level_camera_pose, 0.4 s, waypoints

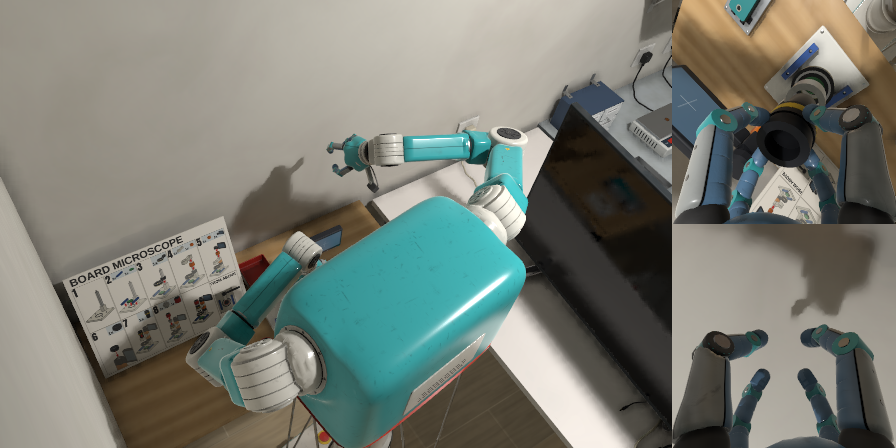R 107 1243 1185, -46 70 55, -82 -57 4, 44, tips 0 -29 123, 29 0 123, 0 29 123, -29 0 123. L 38 1406 915, 10 95 30, 54 20 -82, 44, tips 0 32 122, 26 0 122, 0 -26 122, -32 0 122. Base. Camera 2414, 6 79 61, 100 -8 0
R527811546454570555418443504044t500500500i500500500m500500500r500500500 L510851479510595530554520418044t500500500i500500500m500500500r500500500 B500500500

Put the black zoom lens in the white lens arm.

Rm500501500 L509853479510595530554520418029t500491497i487500495m500512495r513500496
